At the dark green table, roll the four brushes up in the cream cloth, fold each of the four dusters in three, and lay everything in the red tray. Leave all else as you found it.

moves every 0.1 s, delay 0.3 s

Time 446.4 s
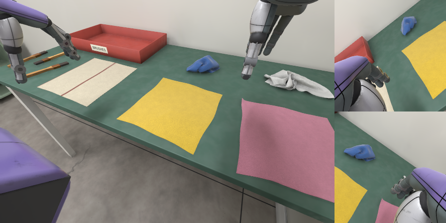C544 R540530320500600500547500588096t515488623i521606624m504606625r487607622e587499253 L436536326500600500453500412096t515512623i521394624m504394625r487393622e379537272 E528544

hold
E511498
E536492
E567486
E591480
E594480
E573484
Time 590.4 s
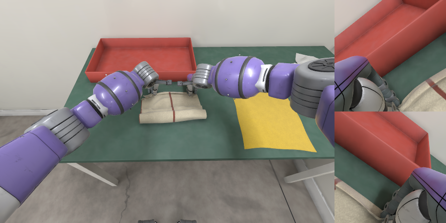C555 R527633373500600500500500600000t515540625i522551626m506550625r488547622e574550300 L484631373500600500500500400000t515460626i522447626m503456624r488453622e438576289 E500555

R500484491503500500500 L499487491503500500500
R500484490503500500500 L500486489503501500500
R500486489503500500500 L499488488503500500500
R500487488503500500500 L499488488503500500500
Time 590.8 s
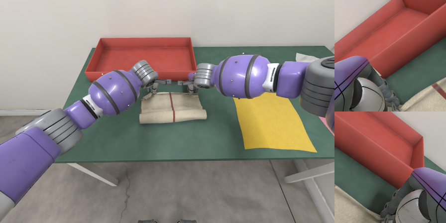C555 R528627370501600504500496600000t515540625i522551626m506549625r488547622e579547298 L484626371500600504500504400000t515460626i522447626m503456624r488453622e433576288 E500555

R499489488503500500500 L500489488503500500500
R500491489502500500500 L500491489
R500494491 L500493491501500500500
R500497494501500500500 L500495494
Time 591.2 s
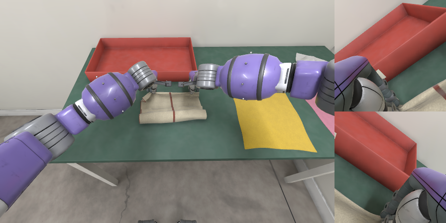C555 R528622366501600508501492600000t515540625i522551626m506549625r488547622e583545297 L484622366500600508500508400000t515460626i522447626m503456624r488453622e429577286 E500555

R499499497e501497501
L500500499500500500500
R500500500 L500500500
hold
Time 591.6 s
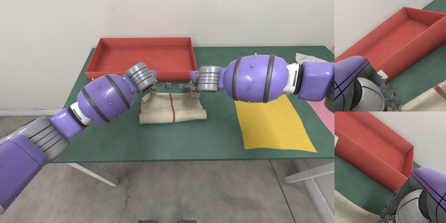C555 R527620363501599511500489599000t515540625i522551626m506549625r488547622e586544295 L484619363500600510500510400000t515460626i522447626m503456624r488453622e426577284 E500555

hold
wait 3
R500498498 L500497498
R500495495 L500493495501500500500
R500491493501499500500 L500489491502499500500
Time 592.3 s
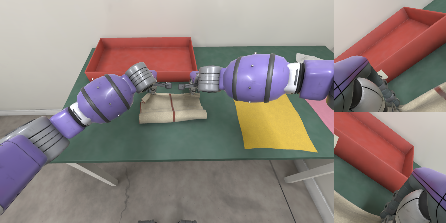C555 R527619363501599510500490599000t515540625i522551626m506549625r488547622e586544295 L484619363500600510500510400000t515460626i522447626m503456624r488453622e426577284 E500555

R500489491 L500488489
R500489489501499500500 L500487488501499500500
R500490489501499500500 L500487487501499501500
R501490488502499500500 L500488486502499501500e493498497
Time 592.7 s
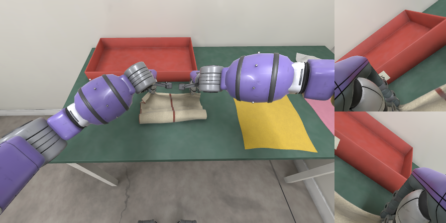C555 R527617360501599511500489599000t515540625i522551626m506549625r488547622e587543295 L484615360500599512501512401000t515460626i522447626m503456624r488453622e425577283 E500555

R501491488502499500500 L501490485
R501492487501499501500 L501491485501499500500
R500493487501499500500 L501492484501499500500
R501493488501499500500 L501491484
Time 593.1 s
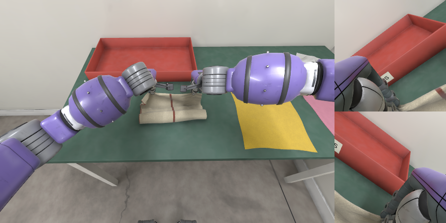C555 R528612355500599514498486599000t515540625i522551626m506549625r488547622e592541292 L484610354499599514502514401000t515460626i522447626m503456624r488453622e422577282 E500555

R501494487501499500500 L501492483501500500500
R501495486 L500494483501499500500
R501496485501499500500e506497496 L500495483501499500500
R501497485e506497496 L501497482501499500500
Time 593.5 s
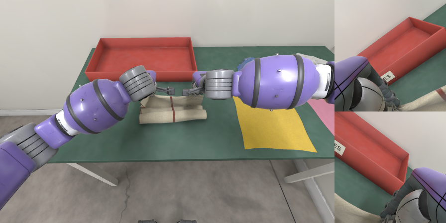C555 R528610351500599515497485599000t515540625i522551626m506549625r488547622e594540291 L484607348500599516503516401000t515460626i522447626m503456624r488453622e420578280 E500555

R501499486501500500500e506500495 L502499482
R501501485502500500500e505502495 L502502482501500500500
R501503484 L501503482
R501505485501499500500 L501506482501499500500
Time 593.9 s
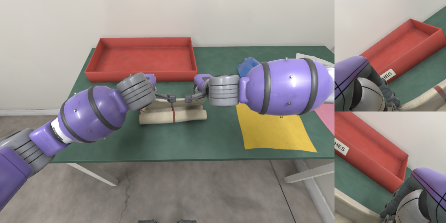C555 R528608344499599517496483599000t515540625i522551626m506549625r488547622e597539288 L485605341499598517504517402000t515460626i522447626m503456624r488453622e419579278 E500555

R502505486 L501506483
R502507485 L501509483501499501500e497504493
R501507485501499500500 L501508484
R501508487 L501509485501500500500
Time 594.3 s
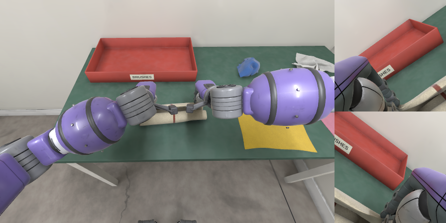C555 R529609338499598519495481598000t515540625i522550626m506549625r488547622e600541286 L485607333500598519505519402000t515460626i522447626m503456624r488453622e417583273 E500555

R501508487 L502511485
R501510487 L501513486500499500500
R501511488499499500500 L501513488499499500500
R501512490 L501513490
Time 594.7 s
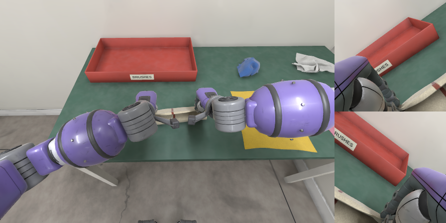C555 R529612332499598520494480598000t515540625i522550626m506549625r488547622e601543284 L486610327499598521505521402000t515460626i522447626m503456624r488453622e417584271 E500555

R501513491499499500500 L501515490498499500500
R501514492e499505499 L500516491
R501514494498500500500 L501517493
R500515496 L500518496498500500500
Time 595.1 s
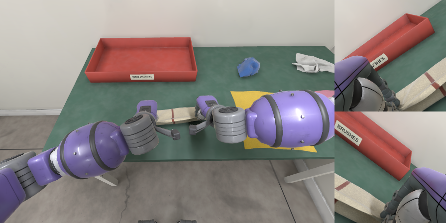C555 R529617328499598519493481598000t515540625i522550626m506549625r488547622e602546282 L486616322499598520506520402000t515460626i522447626m503456624r488453622e416586267 E500555

R500516498498499500500 L501518498497500500500
R501515499498499500500 L501516499e500501499
R501514500498500500500 L501515499498500500500
R501511500498500500500 L500511500
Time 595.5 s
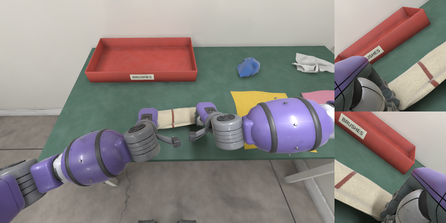C555 R530623325499599517493483598000t515540625i522550626m506549625r488547622e601549282 L486623320499599517507517402000t515460626i522447626m503456624r488453622e417588264 E500555

R500507500 L500507500
R500503500 L500504500499500500500
hold
hold
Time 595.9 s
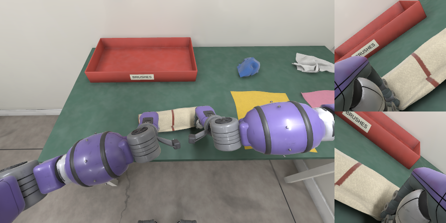C555 R530628325499599514492486599000t515540625i522551626m506549625r488547622e600551282 L486629319499599515507515401000t515460626i522447626m503456624r488453622e417589263 E500555

hold
R500500498499500500500
R500500497 L500500499499500499500
R501500495498500499500 L500500497498500499500
R501501494497500499500 L500500496497500500500
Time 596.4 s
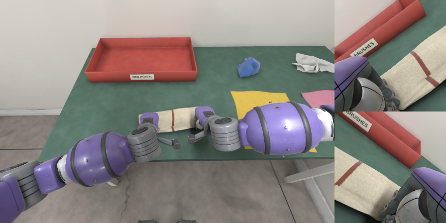C555 R530629325499599513492487599000t515540625i522551626m506549625r488547622e600552282 L486629319499599514507514401000t515460626i522447626m503456624r488453622e417589263 E500555

R500501493497500499500 L500501497496500500500
R500501494496500500500 L500501498496500499500
R500503494495500500500e499496503 L500502498496499499500
R500503495495500500500 L500503497495499500500
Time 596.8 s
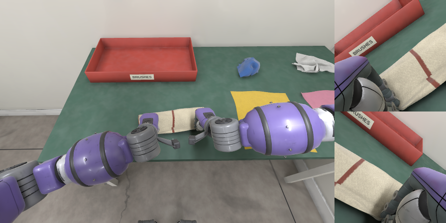C555 R530629323500599510492490599000t515540625i522551626m506549625r488547622e600551282 L487629318499599511507511401000t515460626i522447626m503456624r488453622e417589263 E500555

R500504496495500499500 L501504498495500500500
R500504498496500499500 L501504499496500500500
R500504499497500500500 L500503500497500500500
R500503499 L500502500498500500500
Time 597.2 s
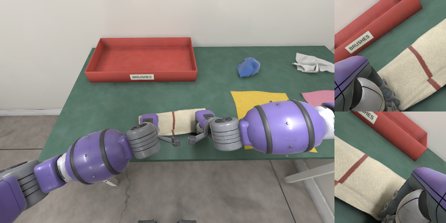C555 R530630320500600503492497600000t515540625i522551626m506550625r488547622e600550282 L487630317500600503508503400000t515460626i522447626m503456624r488453622e417589263 E500555

R501502500499500500500
L500501500
R500500500
hold
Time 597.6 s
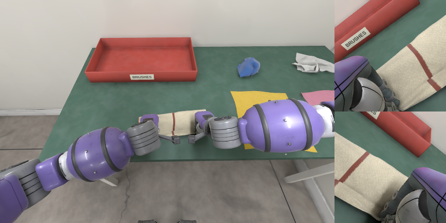C555 R530631319500600500492500600000t515540625i522551626m506550625r488547622e600550283 L487631316500600500508500400000t515460626i522447626m503456624r488453622e418589264 E500555

hold
R500500500498500500500t505539478i496476488 L500500500498500500500i497526487
R500500501496500500500t504528486i498484493m498495496r500505500 L500500500495501499500t504470485i498517492m501502497r499495500
R499499501494500500500t501506496i499504499m499508499r499515501 L500500501494501499500t501494496i499500498m501489501r499491500
R499499501494500499500t501489500i500509499m499516501r500516500 L499500501494500500500t501512499i500489500m500482502r500484500
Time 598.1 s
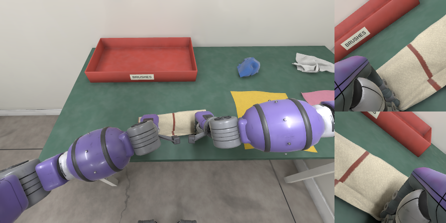C555 R530632319500600500492500600000t515540625i522551626m506550625r488547622e600550283 L487631316500600500508500400000t515460626i522447626m503456624r488453622e418589264 E500555

R499499500494500499500t502486500i503517500m500515501r501510499 L500500501494500500500t500516500i501485500m500484501r501490499
R500500501495501500500t501484501i502514500m499513501r501507499 L500500500495500499500t500516500i501488499m501485500r501491500
R500500501t500493500i501507500m499508500 L500500500497500500500t500506500i500496499m502489500r500494500
R500500500499500500500t500499500 Li500501499m502492500r500496500
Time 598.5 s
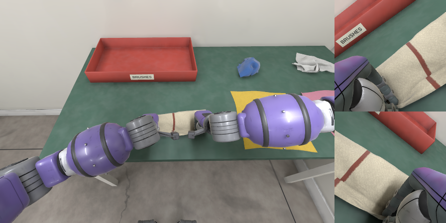C555 R530631319501600493492507599001t514540623i520555625m505557624r487560622e599548284 L487631316501600493507493401000t515459624i520443626m503446625r487443622e418588265 E500555

Ri499499500
Li500501500m500499500
Rm500499500 Lm500500501
Ri500499500m500498500 Lm499501501
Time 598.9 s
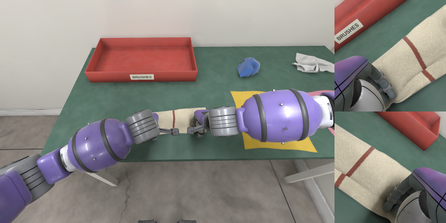C555 R530631319501599488493512599028t515526624i522568625m504570625r488566621e598548285 L487631316501599488507488401027t515474624i521433625m505430625r488433622e419588266 E500555

R500500498m500498500 L500500499m499502501
R501500495m500497500 L501500495m499503500
R502501491 L501500491m500503500
R502501487 L501500487e497499497
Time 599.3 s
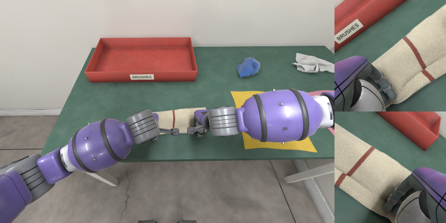C555 R530631319501599488493512599026t515527624i521566625m504569625r488567621e598548285 L487631316501599488507488401027t515473624i521434625m505430625r488433621e419588266 E500555

R501500485 L501500485
R501500485e502499498 L501500485m500501500
R501500484499500500500e503499498 L501500484
R501497486 L500497486
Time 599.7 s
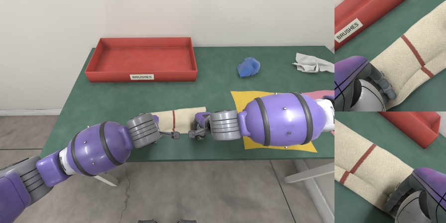C555 R531631316501599488493512599025t515527624i521566625m504567625r488567621e600548283 L487631313501599488507488401025t515473624i521434625m504433626r488433621e418589265 E500555

R501494487 L500494487
R501490490 L500490490
R500487494 L499487494
R501485497 L499485498
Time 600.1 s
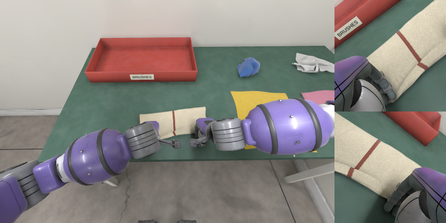C555 R531631309501599488493512599024t515527624i521566625m504567625r488567621e602548282 L487631306501599488507488401025t515473624i521434625m504434625r488433621e417589262 E500555

R502485499 L498485499
R504485500501500500500 L497485500
R506485500 L494485500501500500500
R508486500501500500500 L493486501
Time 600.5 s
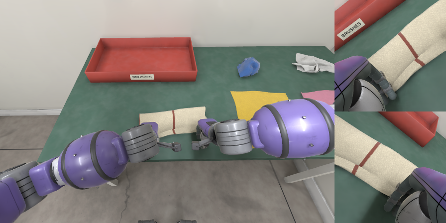C555 R531626306501599488493512599024t515527624i521566625m504567625r488567621e603546281 L487626304501599488507488401025t515473624i521434625m504434625r488433621e417589262 E500555

R509487500501500500500 L492487501501500500500
R510488500501500500500e509489492 L491488502501500500500
R510489500 L491489502
R510490500501500500500 L491490502501500500500
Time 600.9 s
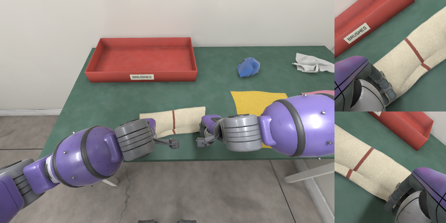C555 R534620307501599489493511599024t515527624i521566625m504567625r488567621e606543278 L485620304501599489507489401025t515473624i521434625m504434625r488433621e416588263 E500555

R509492500 L492492502
R507494501 L495494502
R504497501 L497496501e497495503
hold
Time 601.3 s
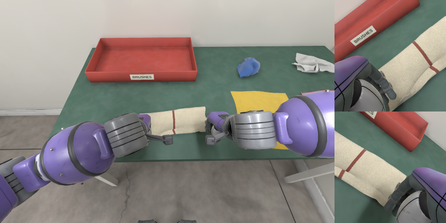C555 R538615306500600491493509599024t515527624i521566625m504567625r488567621e611539273 L481615305501600491507491401025t515473624i521434625m504434625r488433621e412585264 E500555

R500500500
hold
hold
R498499503t500494500i500506500m500506500r500506500 L501500503t500505500i500494500m500494500r500494500
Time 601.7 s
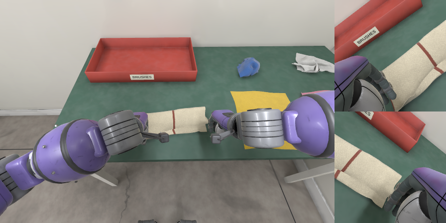C555 R540614307500600491493509599024t515527624i521566625m504567625r488567621e612538272 L480613305501600491507491401025t515473624i521434625m504434625r488433621e411584264 E500555

R496498507500499500500t500489500i500512500m500511500r500512500 L502499506t500511500i500489500m500489500r500488500
R493498511t500484500i500516500m500516500r500516500 L502498510500499500500t500515500i500485500m500484500r500487500
R492498514t500483500i500517500m500517500r500517500 L503498512t500517500i500483500m500483500r500485500
R491498515499499499500t500482500i500517500m500517500r500517500 L504498513499499500500t500518500i500483500m500483500r500483500
R491498516t500482500i500516500m500517500r500517500 L504498512t500518500i500483500m500483500r500481500
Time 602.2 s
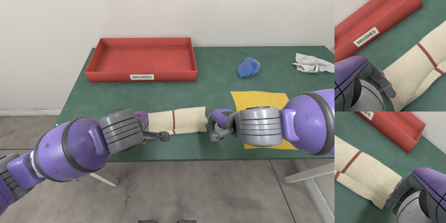C555 R539613308501600491493509599036t515522624i521572625m504572625r488573621e611538273 L480613306501600491507491401035t515478624i521428625m504428626r488427621e411584265 E500555

R491499516499499500500t500486500i500510501m500513500r500513500 L503499513t500514500i500487500m500487500r500485500
R492499516i500505501 L504499514500499500500
R493499516500499500500i500503500e491496511 L504500514
R493500517500499500500e491495511 L503500514499499500500
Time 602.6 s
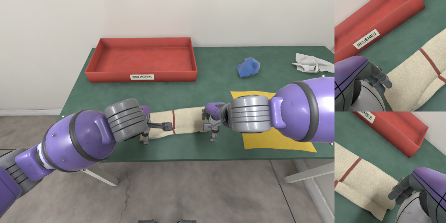C555 R535612314502599490491510599081t515499625i521595626m504595625r488595622e607538278 L481612311501599490509490401081t515501625i521405626m504406626r488405622e414584268 E500555

R493500517499499500500 L503500514499499500500
R493499517499499500500 L503499515
R494501517 L503501515499499500500
R495502516499499500500 L503501515
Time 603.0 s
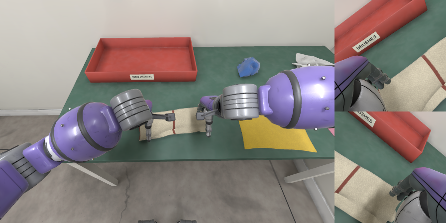C555 R532612322502599489490511599095t515491624i521602626m503602625r488602622e603536284 L483612318501599489510489401095t515508624i521398625m504398626r488397622e418583272 E500555

R495504516 L503503514499499500500
R495505516499499500500 L503505515
R496507516499499500500 L503507515499499500500
R496508515499499500500 L502508514
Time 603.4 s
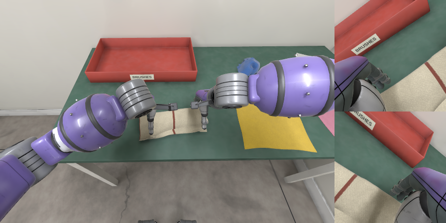C555 R530613328502599487489513599096t515491624i521602625m503602625r488602622e600536287 L484613323501599487511487401095t515508624i521398625m504398626r488397622e420583274 E500555

R497508514 L501508512499499500500
R497507512500499500500e492500506 L501508511e503498505
R499505509 L502506509500499500500
R499504507 L501504506
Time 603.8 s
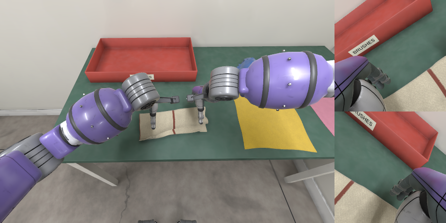C555 R528616335502599485487515598096t515491624i521602625m503602625r488602622e595538290 L485616330501599486512486402095t515508624i521398625m504398626r488397622e423583277 E500555

R500502503499500500500
L500501501
hold
hold
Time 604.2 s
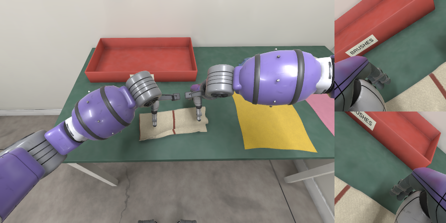C555 R527618338502599485487515598096t515491624i521602625m503602625r488602622e593537292 L486618333501599485513485402095t515508624i521398625m504398626r488397622e424582278 E500555

hold
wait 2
R500502500 L500501500
R500504500 L500503500
R499506500 L500505500
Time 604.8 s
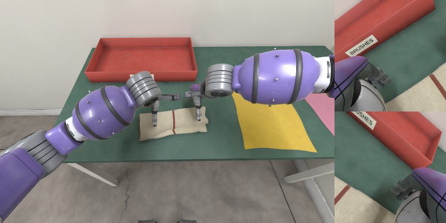C555 R527618339502599485486516598096t515491624i521602625m503602625r488602622e593537292 L486618333501599485513485402095t515508624i521398625m504398626r488397622e424582278 E500555

R499506500 L500506500499500499500
R500506500 L500506500
R500506500 L499506500500500500500
R500506500 L499506500
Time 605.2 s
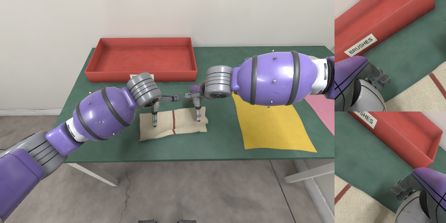C555 R527619339502599485486516598096t515491624i521602625m503602625r488602622e593538292 L486619333501599485513485402095t515508624i521398625m504398626r488397622e424583278 E500555

R500506500 L500506500
R500506500 L500506500
R499506500 L500506500
R499506500 L500506500
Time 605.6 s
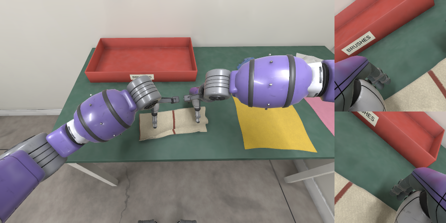C555 R527622339502599484486516598096t515491624i521602625m503602625r488602622e592540292 L486622333502599485513485402095t515508624i521398625m504398626r488397622e424583277 E500555

R499506500 L500506500
R500506500 L500506500
R500506500 L500506500
R500506500 L500506500
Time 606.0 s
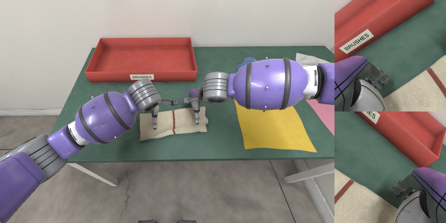C555 R527624339502599484486516598096t515491624i521602625m503602625r488602622e592541292 L486624333502599485513485402095t515508624i521398625m504398626r488397622e424584276 E500555

R499506500 L500505500
R499506500 L500505500499500499500
R500506500 L500506500
R500506500 L500506500
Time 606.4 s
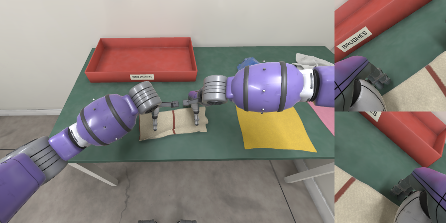C555 R527627339502599485486516598096t515491624i521602625m503602625r488602622e591543292 L486627333502599485513485402095t515508624i521398625m504398626r488397622e425585275 E500555

R500506500 L500506499
R500504500 L500504500
R500502500 L499503500
hold
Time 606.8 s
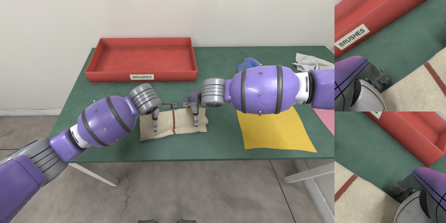C555 R526630339502599485486516598096t515491624i521602625m503602625r488602622e590545292 L486629333503599484513484402095t515508624i521398625m504398626r488397622e425585274 E500555

L500500500
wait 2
Rt500503500i500498500m501498500r500498500 Lt500497500i500501500m500501499r500502500
Rt500509500i500492500m501492500r500492500 Lt500492500i500507500m500507499r500507500
Rt500513500i500489500m500488500r500488500 Lt500488500i500511500m500512500r500511500
